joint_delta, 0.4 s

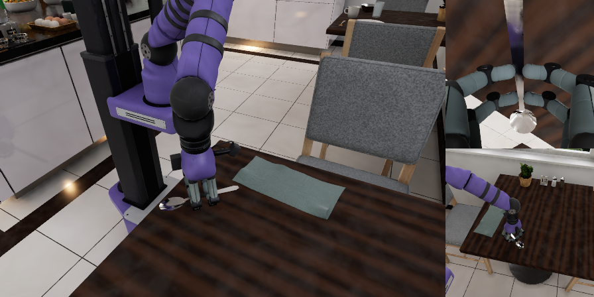R joints 13 46 -45 101 40 51 -32, 419 -347 52, 0 1 -100, 72 -70 -1, 7, tips 18 -12 130, 18 11 130, -18 12 130, -18 -9 131. Torso joints 450. Camera 699 -735 536, -40 70 -59, 88 48 -2

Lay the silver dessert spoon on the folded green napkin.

R367515458506539517734493t500502499i500496498m500495498r500505498
